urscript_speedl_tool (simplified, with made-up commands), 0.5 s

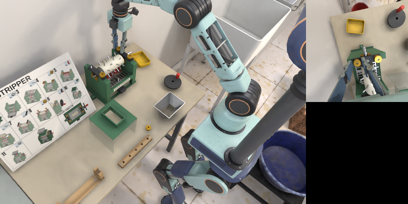R -58 806 919, 0 100 -1, 80 0 -60, 33. Base. Camera 1749, 11 80 60, 99 -13 0

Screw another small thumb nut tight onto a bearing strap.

speedl(in_tool([0.000, -0.001, -0.001, 0.00, 0.01, -2.10]), a=5)
rq_move(193)
set_base([0.000, 0.000, 0.000])
